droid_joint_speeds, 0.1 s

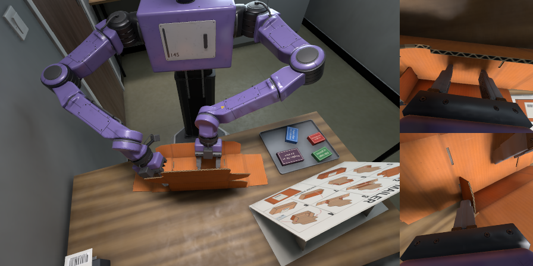R joints 78 46 88 98 -81 -63 75, 561 -111 898, 26 38 -89, 5 91 41, 0. L joints 91 27 66 107 -103 -75 108, 503 44 860, 42 -4 -91, 9 100 0, 59. Torso joints 772. Base. Camera 839 38 1579, -57 -2 -82, 3 100 -5

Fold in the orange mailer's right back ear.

[0.00, -0.38, -0.04, -0.42, 0.03, 0.07, -0.08, 1.00, 0.01, -0.02, 0.00, 0.02, 0.01, -0.03, 0.04, 0.36, 0.000, 0.000, 0.000, 0.00]
